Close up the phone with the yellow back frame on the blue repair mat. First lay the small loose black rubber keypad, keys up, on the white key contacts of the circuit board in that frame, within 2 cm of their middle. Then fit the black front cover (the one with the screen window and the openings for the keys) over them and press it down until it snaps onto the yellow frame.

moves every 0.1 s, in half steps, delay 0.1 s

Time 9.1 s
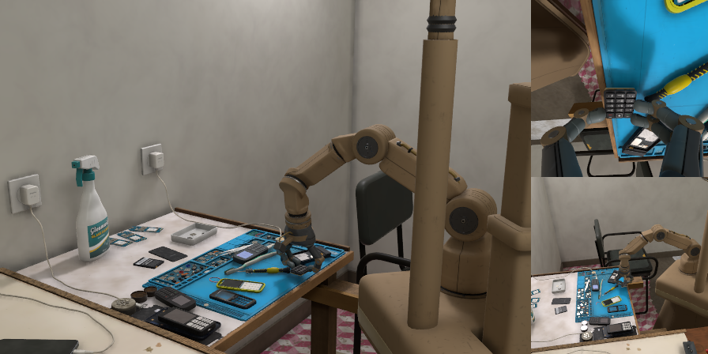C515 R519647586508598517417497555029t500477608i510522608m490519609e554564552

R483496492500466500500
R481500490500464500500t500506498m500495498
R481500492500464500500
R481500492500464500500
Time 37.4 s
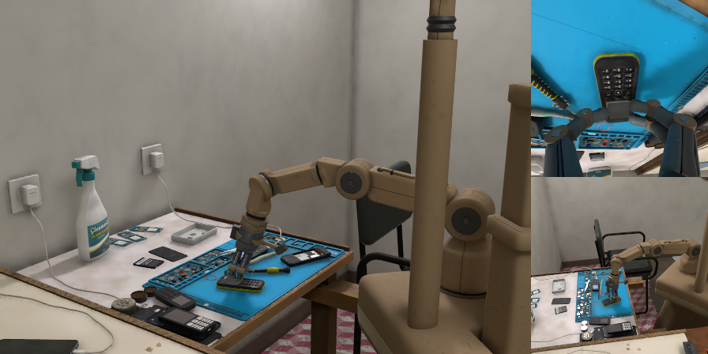C515 R482647573472596499476492403021t500481608i510517609m490517609e545582551

Rt500501500i500498500m500498500
Rt500500501i500501501m500501501
hold
R502500500
R502506500
R502510500
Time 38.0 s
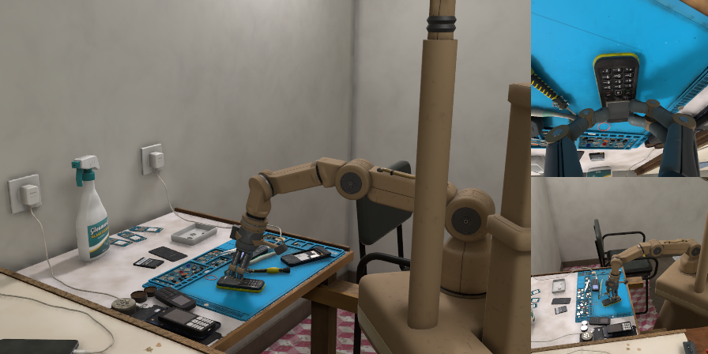C515 R482648573472596499476492403020t500482608i510517609m490516609e545583551

R502510502
R502508502
R504510500
R504510500
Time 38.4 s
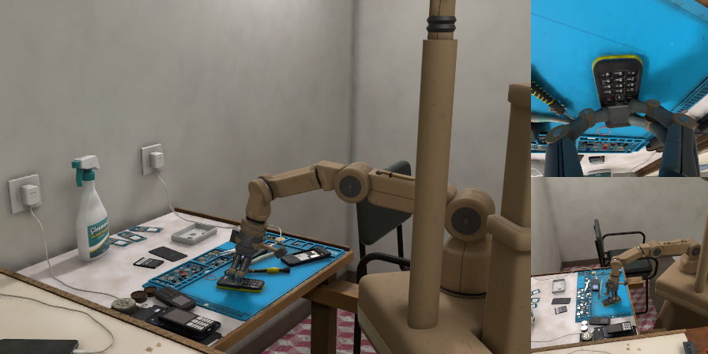C515 R482649574472596500476493403020t500482608i510517608m490516609e545584551

R504512500i500500501
R502516500
R502518500
R502518498
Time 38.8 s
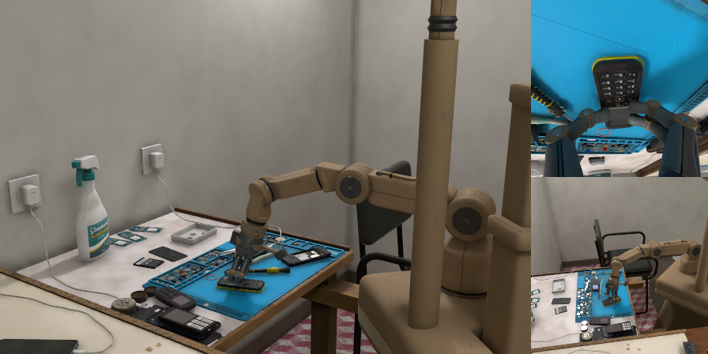C515 R482650574472596500476493403020t500482607i510517607m490516609e545585551

Rt500500502i500500503
R504518500t500501501i500501502m500499500
Rt500503500i500499501m500497499
R504516500t500504500i500498501m500496499
R502508500t500504500i500497501
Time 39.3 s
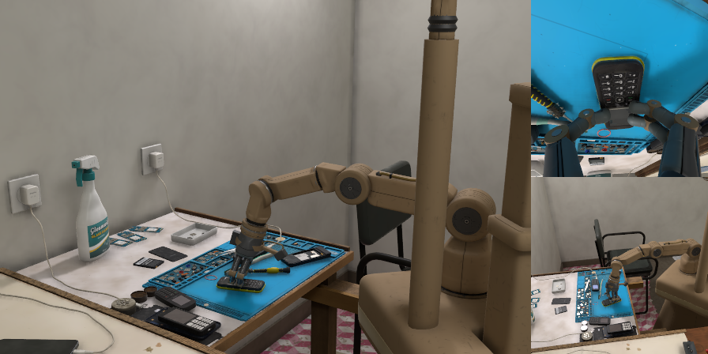C515 R482650574472596500476493403017t500484605i510517606m490514608e545585551

R502498500m500498499
R502490500t500501501
R502484502t500499501i500499502m500501500
R502484500t500496502i500502502m500504501
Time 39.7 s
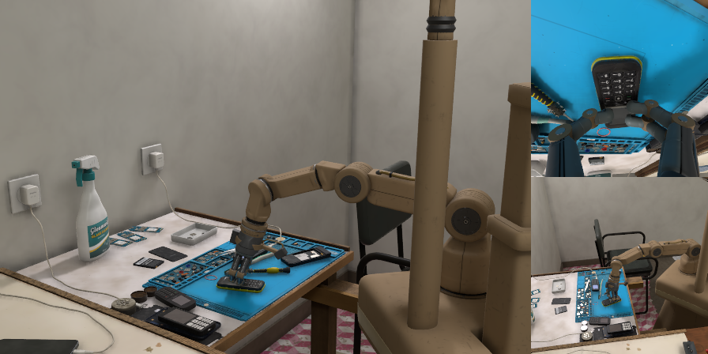C515 R482649574473596499476493403013t500486606i510514607m490513608e545584551

R502486500t500496502
Rm500503501
hold
hold
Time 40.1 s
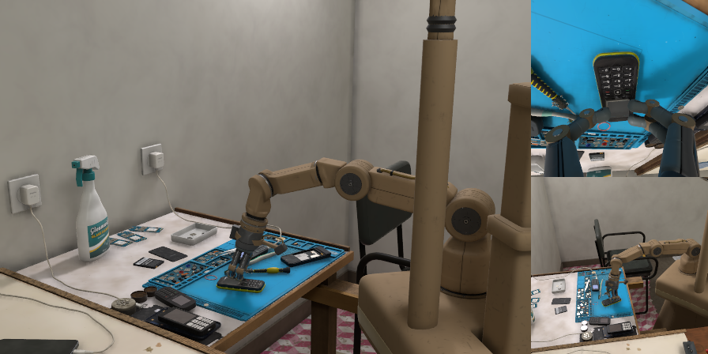C515 R482647574472596500476493403019t500483608i510516609m490516609e545583551

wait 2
R504482500
R504464500t500498500i500502500m500502500
R508446499t500492501i500508500m500508500
R515434495t500487500i500513500m500513500
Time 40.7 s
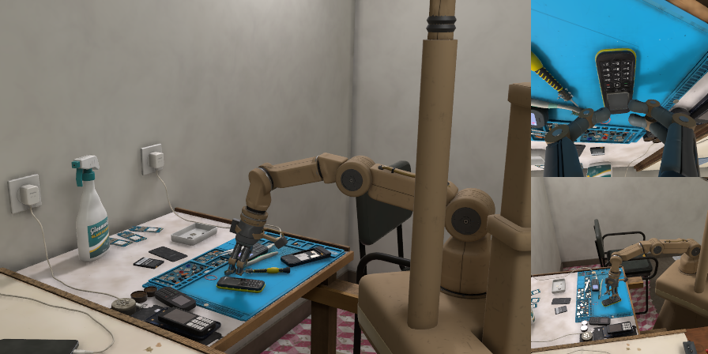C515 R483638573472596500476493403027t500478609i510520609m490520609e546579551

R533432487t500485504i500517506m500517506
R550436481t500485509i500519512m500519512
R554448479t500482513i500519513m500519513
R546462483t500481510i500518508m500518508
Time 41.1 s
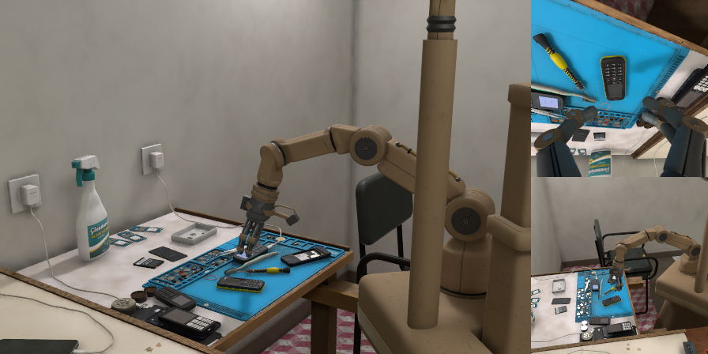C515 R491626570472596500476493403064t500461617i510540620m490540620e554560547

R533474487t500480505i500517503m500518503
R521484492t500483502i500517501m500517501
R510492497t500488499
Rt500494499
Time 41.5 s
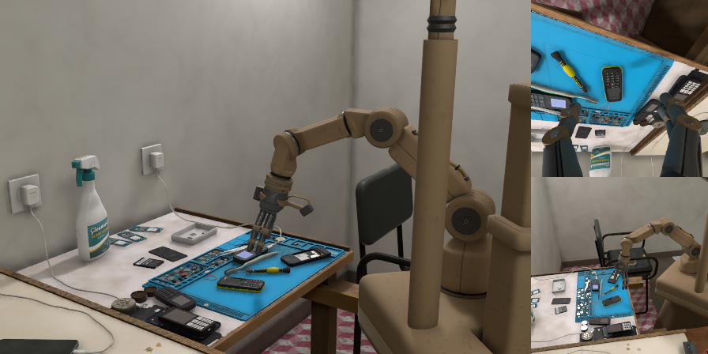C515 R496622568472596500476493403106t500439623i510562623m490562623e558555545

hold
hold
hold
hold
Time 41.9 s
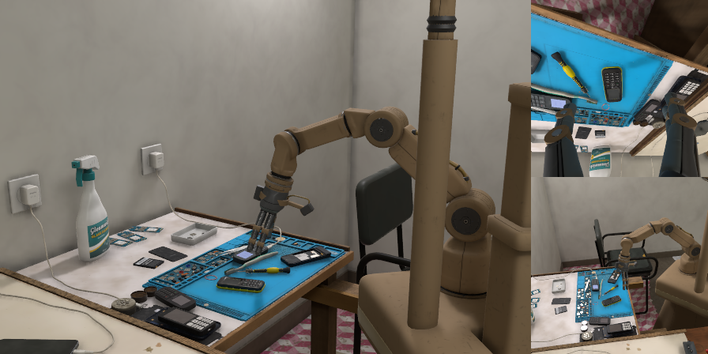C515 R496622568472596500476493403106t500437622i510563623m490563623e558555545

R502500502
hold
hold
hold
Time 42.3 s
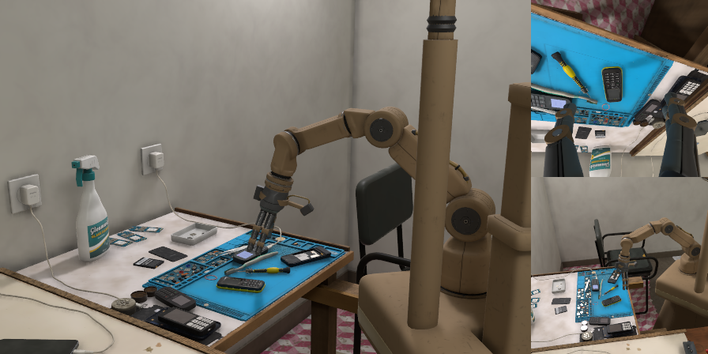C515 R496622568472596500476492403106t500437622i510563623m490563623e558555545

hold
hold
hold
hold
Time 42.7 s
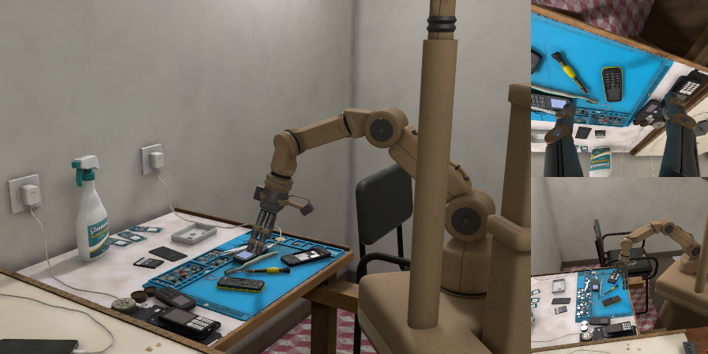C515 R496622568472596500476493403106t500437622i510563623m490563623e558555545

done
